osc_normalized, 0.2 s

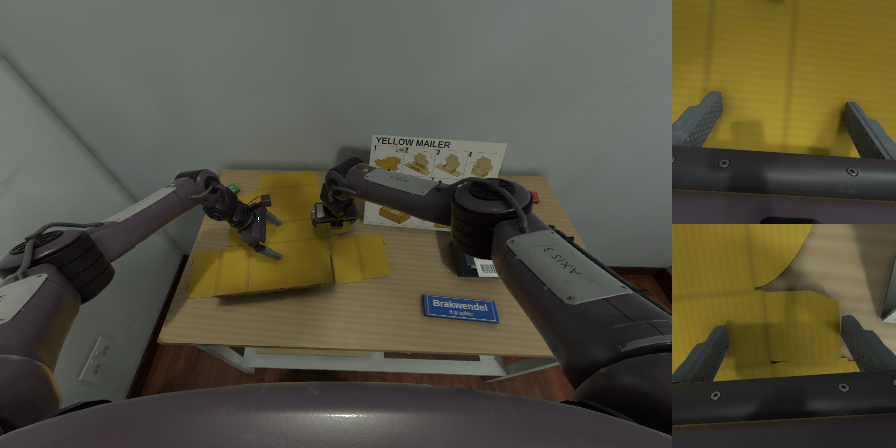R 622 8 34, 34 6 -94, 11 -99 -2, 101. L 571 176 18, 7 -51 -86, -99 -13 0, 110. Base. Head 0 54. Camera 127 -1 718, 58 0 -81, 0 -100 0

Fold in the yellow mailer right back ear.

[-0.009, 0.053, 0.123, 0.085, 0.011, 0.002, -0.82, 0.000, 0.000, 0.000, 0.000, 0.000, 0.000, -1.00, 0.000, 0.000, 0.000, 0.000, 0.000]
